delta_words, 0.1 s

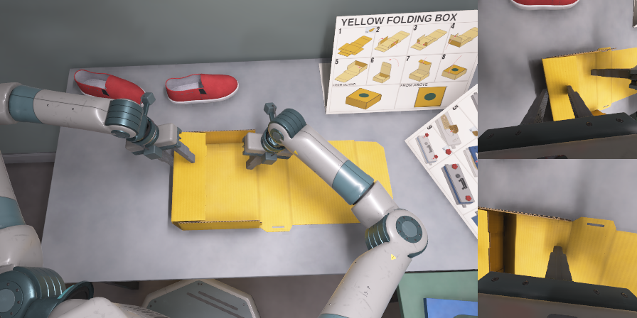R 5 1064 416, -33 94 1, 94 33 3, 0. L -185 983 402, 33 95 1, 95 -33 2, 50. Base. Camera 1080, -3 93 38, 100 3 0

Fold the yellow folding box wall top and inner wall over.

R left 2 down 7 near 1 tipaway 0 open 1 L right 6 down 7 away 1 tipleft 6 close 1 B500500500
